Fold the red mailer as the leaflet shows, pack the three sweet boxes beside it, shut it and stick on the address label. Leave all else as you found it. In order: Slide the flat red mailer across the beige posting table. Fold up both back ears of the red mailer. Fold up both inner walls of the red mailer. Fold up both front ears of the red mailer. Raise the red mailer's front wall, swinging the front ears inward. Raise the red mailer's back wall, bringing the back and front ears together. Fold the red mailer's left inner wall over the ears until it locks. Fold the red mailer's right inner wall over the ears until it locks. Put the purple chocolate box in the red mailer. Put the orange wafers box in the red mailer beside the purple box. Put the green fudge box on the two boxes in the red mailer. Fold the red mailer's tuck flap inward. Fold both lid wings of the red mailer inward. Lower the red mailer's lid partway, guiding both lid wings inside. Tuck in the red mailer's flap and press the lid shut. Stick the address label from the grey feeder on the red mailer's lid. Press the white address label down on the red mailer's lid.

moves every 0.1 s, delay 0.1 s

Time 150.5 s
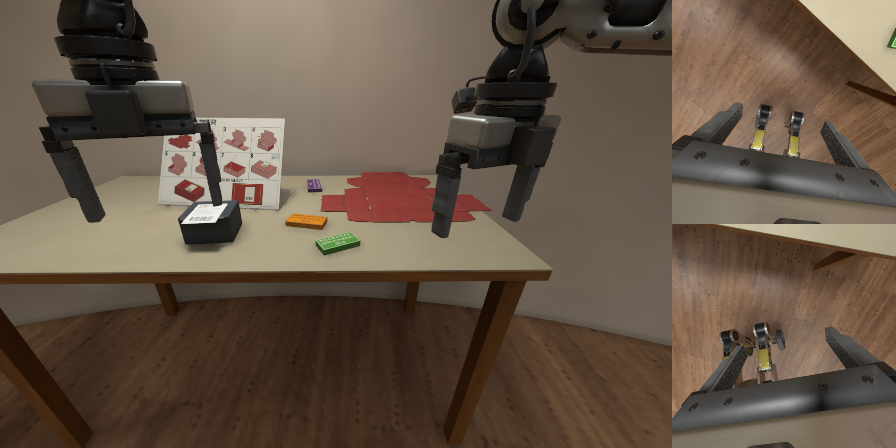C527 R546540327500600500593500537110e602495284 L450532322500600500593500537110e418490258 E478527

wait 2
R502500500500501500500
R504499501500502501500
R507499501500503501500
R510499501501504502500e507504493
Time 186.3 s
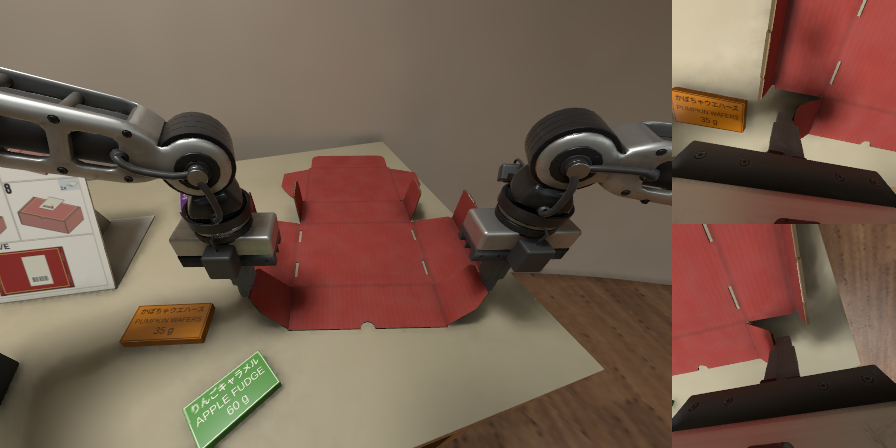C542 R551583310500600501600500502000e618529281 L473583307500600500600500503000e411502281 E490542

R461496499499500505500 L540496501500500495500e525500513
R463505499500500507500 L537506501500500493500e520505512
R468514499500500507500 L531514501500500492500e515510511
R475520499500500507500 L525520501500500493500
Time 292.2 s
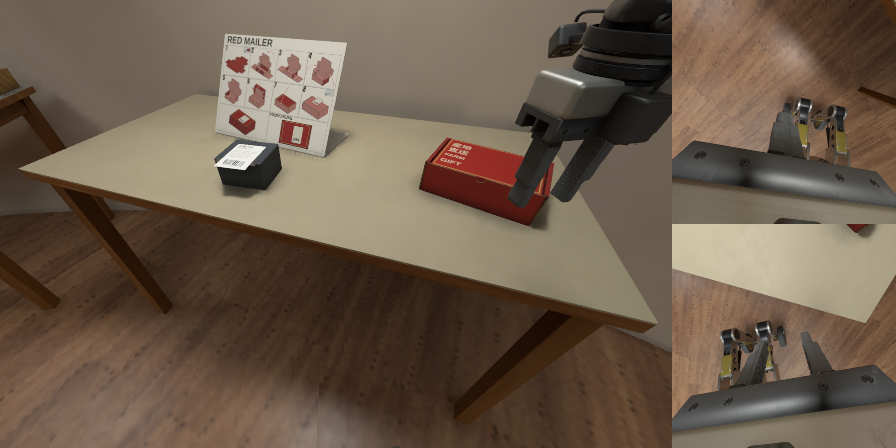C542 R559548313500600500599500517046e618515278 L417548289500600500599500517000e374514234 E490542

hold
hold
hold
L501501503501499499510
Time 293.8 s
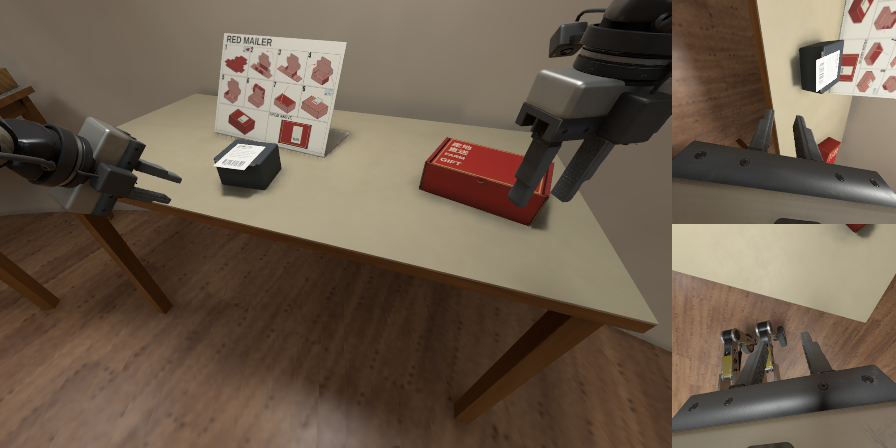C542 R559548313500600500599500517046e618515278 L433565346529569566546429554028e376522249 E490542

L513514551516481484500
Re500500500 L513513548515482484500e516542530
L510512540512487488500e515540524
L505510529507492493500
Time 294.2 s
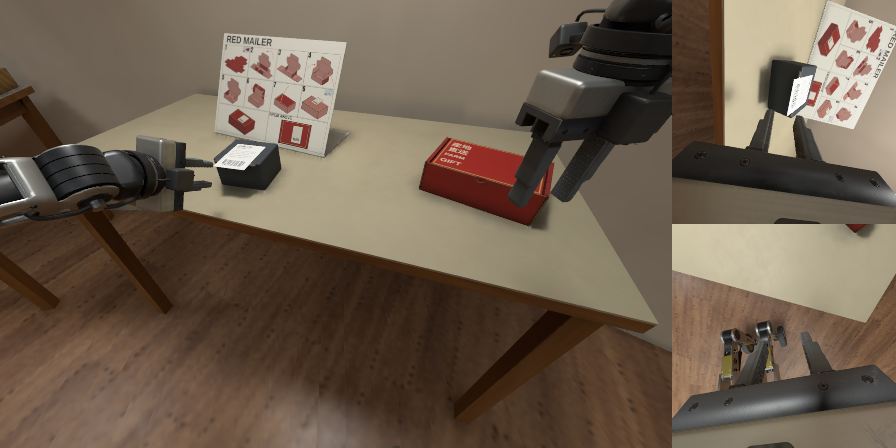C542 R559548313500600500599500517046e618515278 L438572367522547585515412545028e382533262 E490542

L503504517503496497500
hold
hold
hold
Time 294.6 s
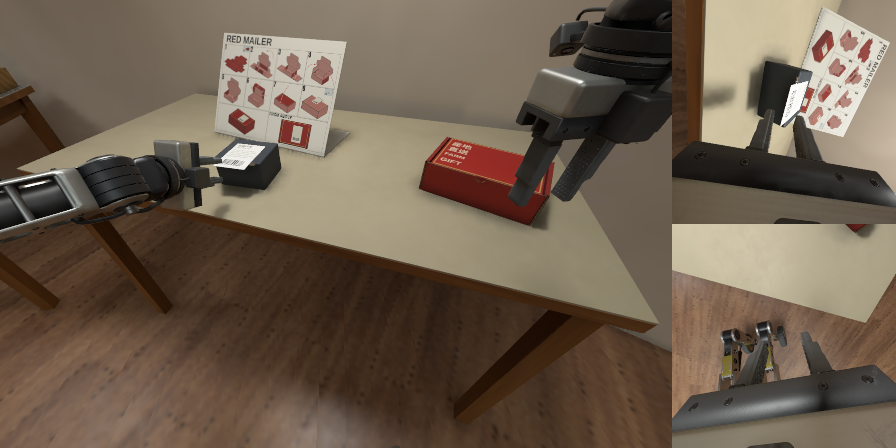C542 R559548313500600500599500517046e618515278 L439573373520543588509410542028e386540267 E490542

L502505511501500501500
L504509521501500501496
L506508524
L504505521500500500496
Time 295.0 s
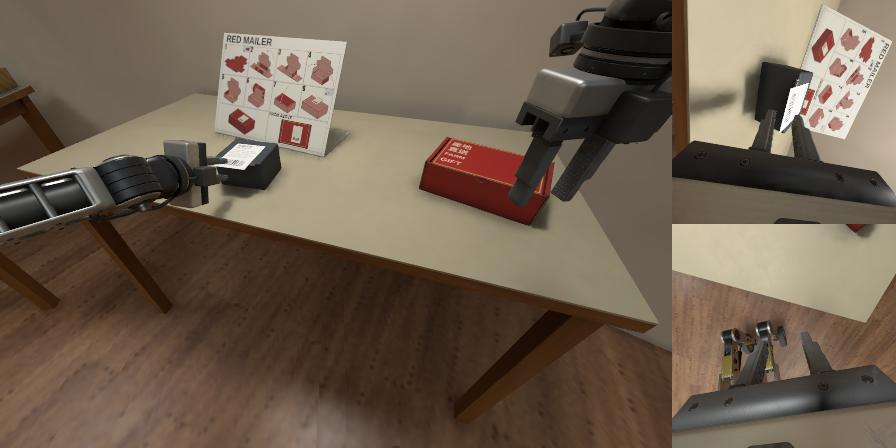C542 R559548313500600500599500517046e618515278 L440575379519542589510409541024e388541270 E490542

L503502516
L502500510
L502499504
L500500501
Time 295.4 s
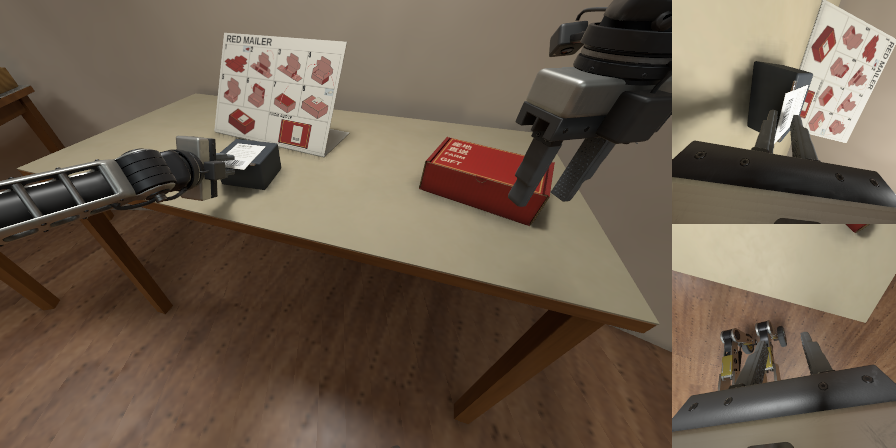C542 R559548313500600500599500517046e618515278 L441576385520542589510409541020e393542275 E490542

hold
L500500500500500500480
hold
hold
hold
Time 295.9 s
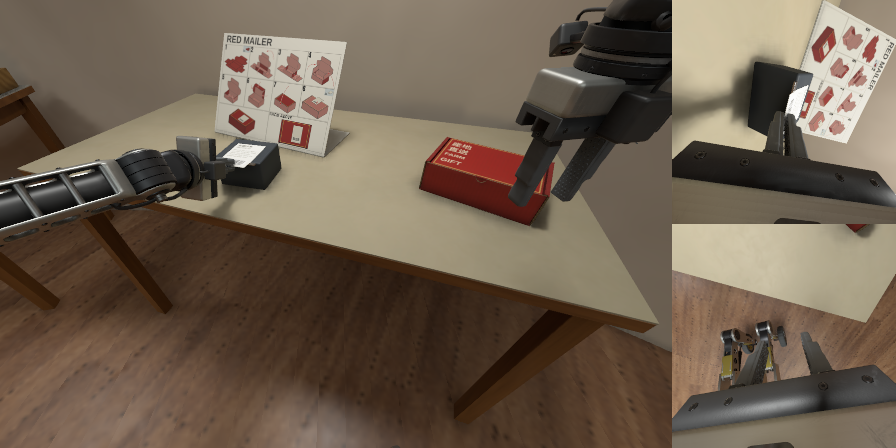C542 R559547314500600500599500517046e618515278 L441574385520540589509409539001e393541276 E490542

hold
hold
L499506495
L498502489
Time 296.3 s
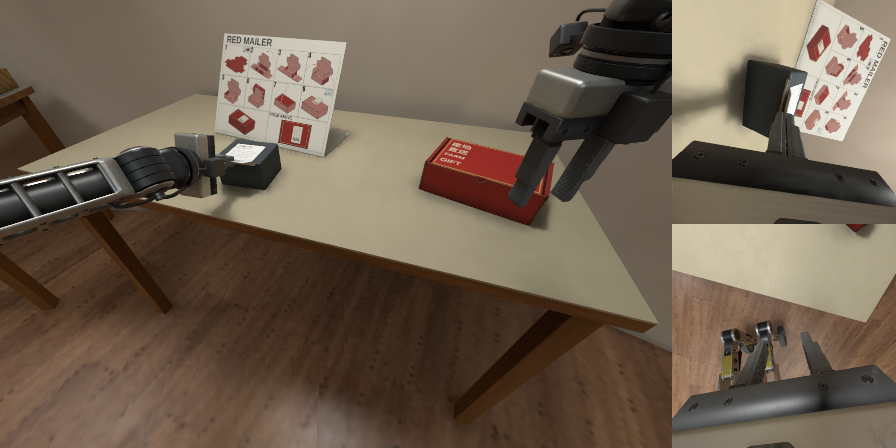C542 R559548313500600500599500517046e618515278 L441574385520540590509408539000e393542275 E490542

L496493480
L494482473
L495474477e484481483
L496472478e486480484
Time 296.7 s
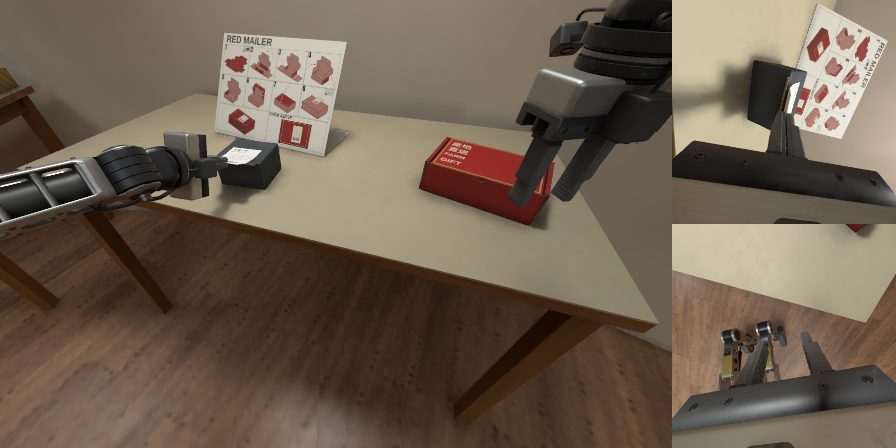C542 R559548313500600500599500517046e618515278 L440570378519541589509409540000e388539270 E490542

L492473469498499500500e483481478
L488476458496498500500
L487476452495497501500
L487476451494497501500
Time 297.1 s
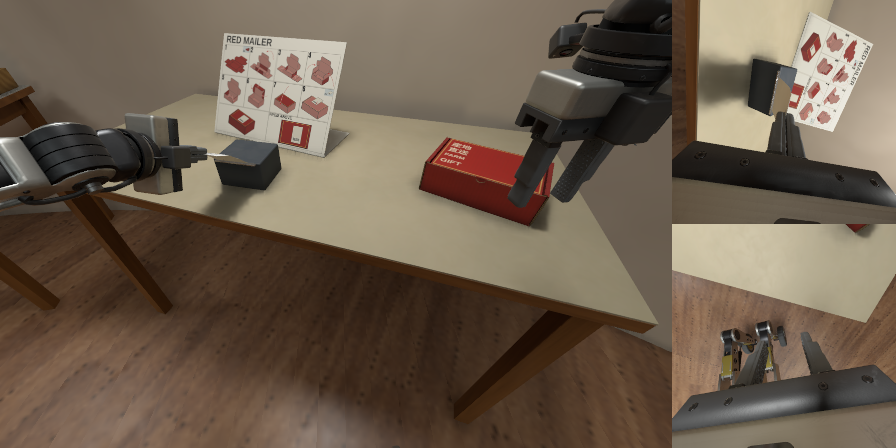C542 R559548313500600500599500517046e618515278 L436560365518544588509410543000e381532260 E490542

L487476451494498501500
L486477451495498501500
L486477451495497501500
L487476451495497500500
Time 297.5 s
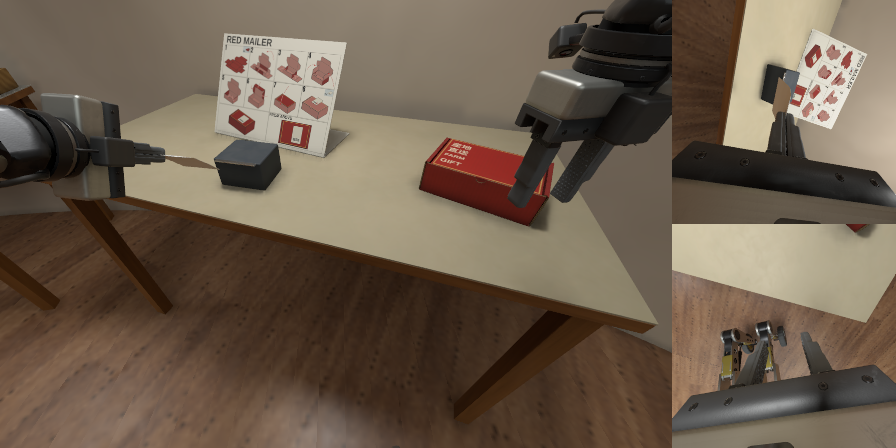C542 R559548313500600500599500517046e618515278 L430548341513552585508414551000e373527240 E490542

L487476451495497500500
L486476451495497501500
L486476451495497501500
L486476451495497501500
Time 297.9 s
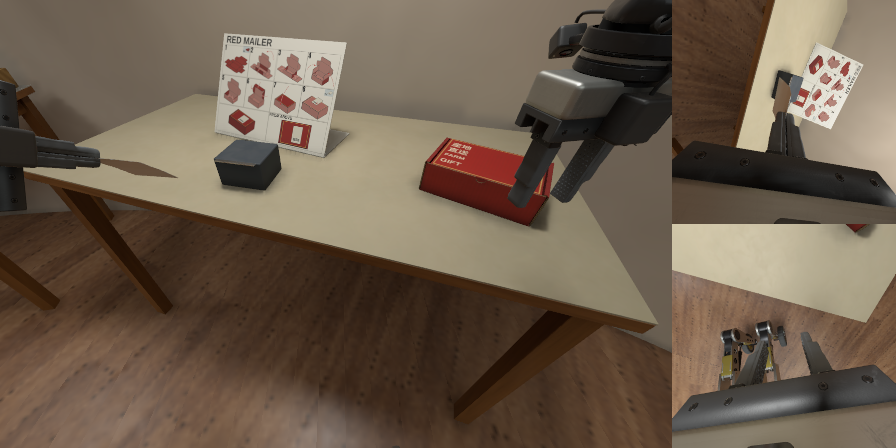C542 R559548313500600500599500517046e618515278 L424538320509557581507418557000e371527223 E490542

L486476451495497501500
L487477453495498500500
L490481461496499500500
L492486472
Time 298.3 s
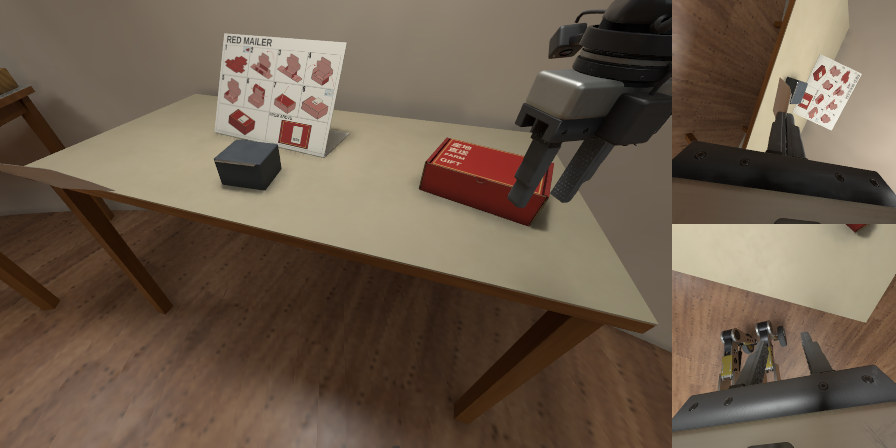C542 R559548313500600500599500517046e618515278 L420530302506562578505422562000e371529213 E490542

L495492486499499500500
hold
L500499500
hold
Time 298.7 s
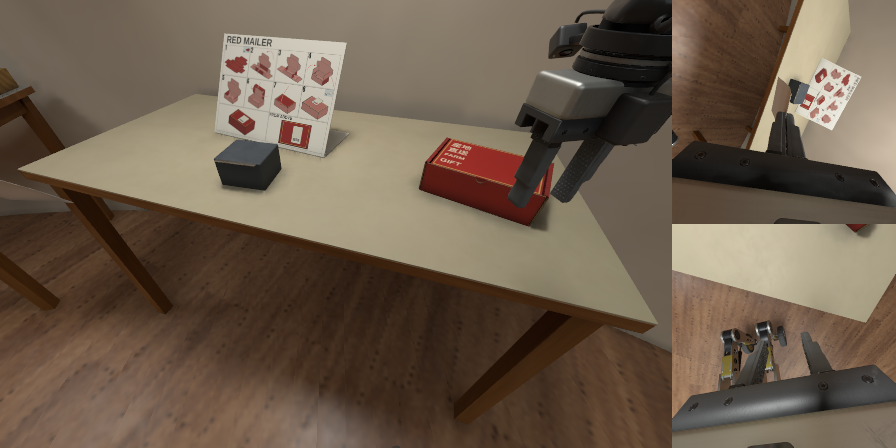C542 R559548313500600500599500517046e618515278 L417526294505564577505423564000e372531209 E490542

B501500499
B506500492
L500500501 B514500480
B525499465
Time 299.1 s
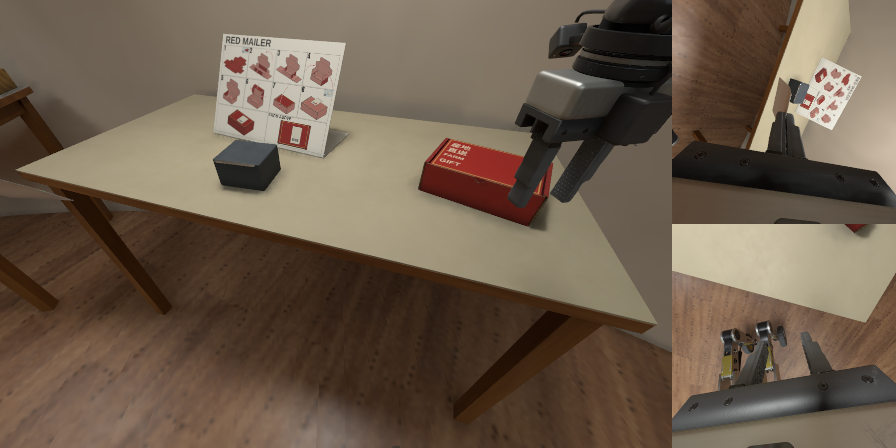C542 R559548313500600500599500517046e618515278 L417526294505564577505423563000e372531210 E490542

R501501501 B534498451
L501500502 B542498440
R501500500 L501500502 B547497432
B550497427
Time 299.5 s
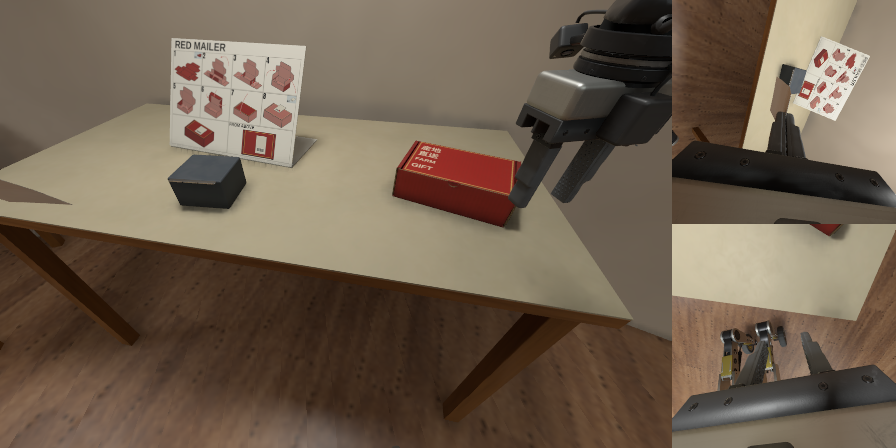C542 R560548313500600500599500517046e618516278 L418526294506564577505423564000e372531210 E490542

B551497426
B550497428
B547497433
B541497440
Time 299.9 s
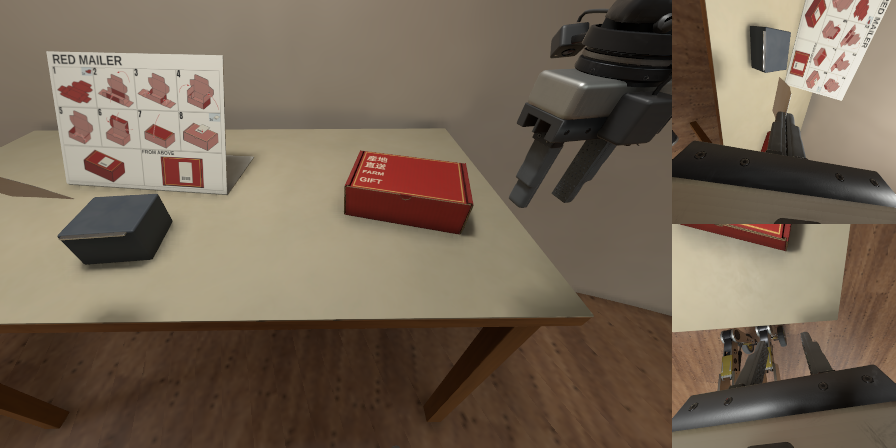C542 R560548313500600500599500517046e618515277 L418526294506564577505423564000e372531210 E490542

B533498451
R500500499 B524499463
L500500498 B515500478
hold
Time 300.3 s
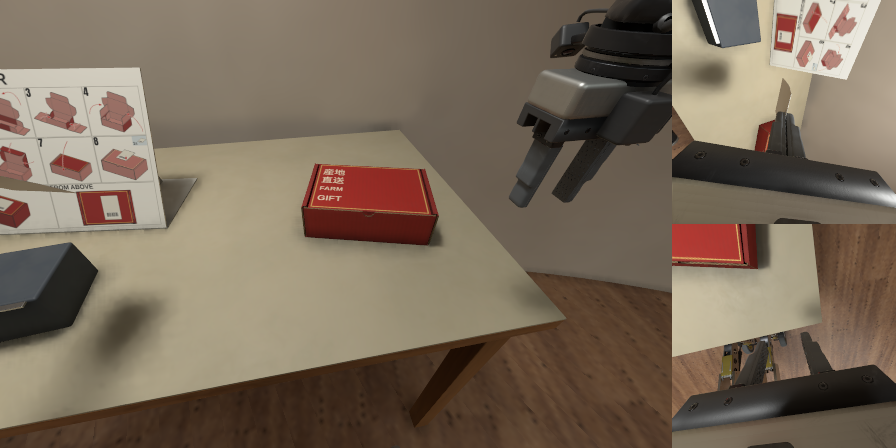C542 R560548313500600500599500517046e618515277 L418526294505564577505423564000e372531210 E490542

R499500500 L499499498
L499499498
hold
hold
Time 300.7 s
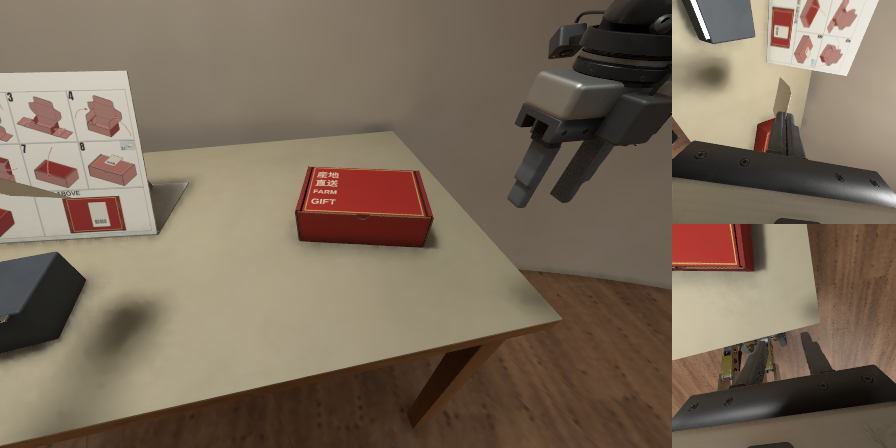C542 R559548313500600500599500517046e618515278 L417526294505564577505423564000e372531210 E490542

hold
R502492510500510500500 L519505511
R505484520500520500496 L537509523
R505482525500525500500 L546512529
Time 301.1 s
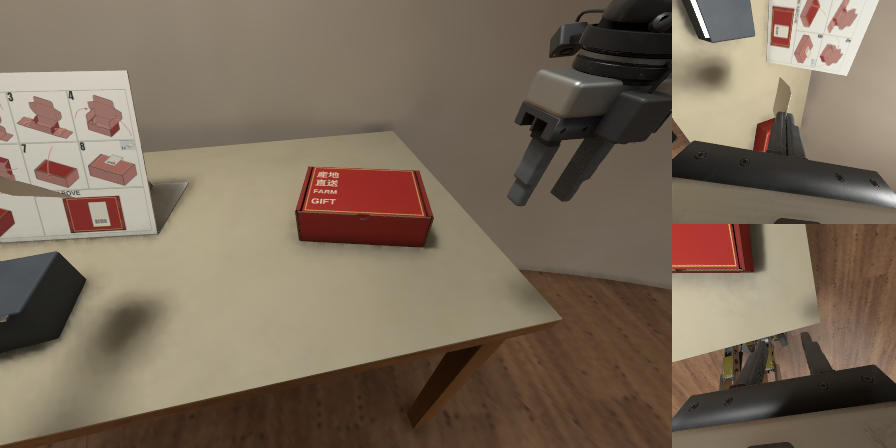C542 R560547315500600500599500511046e617515279 L420526296505564577504423563000e372529213 E490542

R503483525500525500497 L546511527
R500485526500525500500 L546511526e512475561
R498487527500524500496 L546511527e519477561
R494490527501524500500 L545511527e525480559
